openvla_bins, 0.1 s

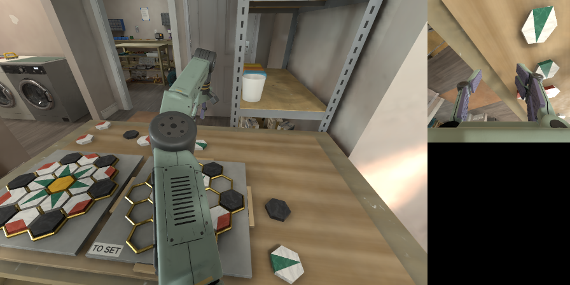R -75 -105 758, -18 72 67, -59 46 -66, 68. Base. Head 8 35. Camera 431, 0 -82 -57

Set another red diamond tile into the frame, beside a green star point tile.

128 128 128 128 128 128 144 128 143 128 128 128
